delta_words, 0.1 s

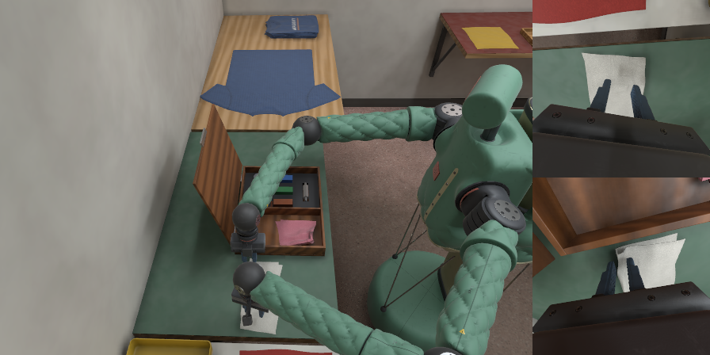R -91 1158 755, 0 99 -15, 100 -1 -4, 20. L -70 1140 571, 2 100 6, -95 0 33, 36. Base. Camera 1189, -2 70 71, 100 3 0

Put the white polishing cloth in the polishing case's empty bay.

R right 1 up 17 near 8 ccw 6 open 4 L right 25 up 3 away 11 tipnear 5 cw 15 tipleft 2 open 3 B500500500
